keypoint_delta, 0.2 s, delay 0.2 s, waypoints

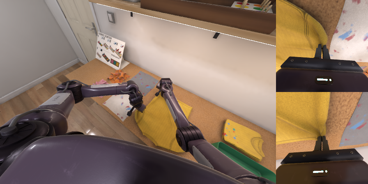R 221 675 498, 14 93 34, -80 -10 60, 3. L 9 673 317, 11 98 13, -79 0 62, 5. Base. Camera 712, 0 81 59, 100 0 0

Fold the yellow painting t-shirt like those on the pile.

R499500502495499503502500497 L499500501502499499495500504 B500500500
